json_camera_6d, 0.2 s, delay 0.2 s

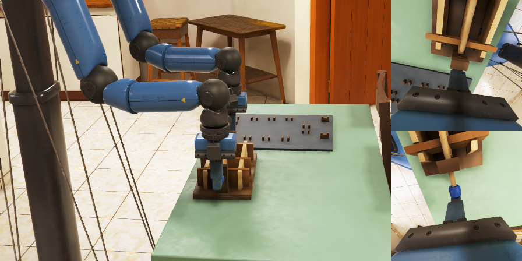R 53 128 1483, 5 94 33, 99 0 -16, 0. L 106 10 1808, 5 94 35, -99 0 15, 0. Base. Camera 705, -6 -94 -34
{"right": {"position": [0.053, 0.128, 1.483], "rotation": [0.148, -0.338, 0.929, 0.988, 0.003, -0.156], "gripper": 0.000}, "left": {"position": [0.106, 0.010, 1.808], "rotation": [-0.140, 0.350, -0.926, -0.989, 0.002, 0.150], "gripper": 0.000}, "base": [0.000, 0.000, 0.000]}

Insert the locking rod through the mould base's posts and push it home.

{"right": {"position": [0.055, 0.122, 1.497], "rotation": [0.143, -0.353, 0.925, 0.988, 0.002, -0.152], "gripper": 0.000}, "left": {"position": [0.105, 0.011, 1.804], "rotation": [-0.142, 0.344, -0.928, -0.988, 0.004, 0.153], "gripper": 0.000}, "base": [0.000, 0.000, 0.000]}
